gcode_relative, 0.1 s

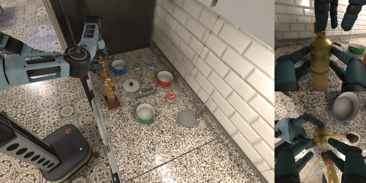R 546 -68 209, 0 0 -100, 79 -62 0, 34, tips 19 -25 130, 19 25 130, -19 26 130, -19 -25 131. L 554 -53 133, 72 -69 1, -69 -72 0, 40, tips 19 28 130, 19 -29 131, -19 -29 131, -19 28 131. Base. Camera 192 -730 813, 45 41 -79, 72 -69 5

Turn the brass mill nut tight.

T1 G91 G1 X4.4 Y-1.0 Z0.2 A0.0 B0.0 C12.5 S17.4
T1 M100 (thumb) 0.0 10.9 -2.6
T1 M100 (index) 0.0 -15.5 -4.7
T1 M100 (middle) 0.0 -15.0 -3.6
T1 M100 (ring) 0.0 15.5 -4.7
T2 G91 G1 X0.0 Y0.0 Z0.0 A0.0 B0.0 C0.0 S25.3
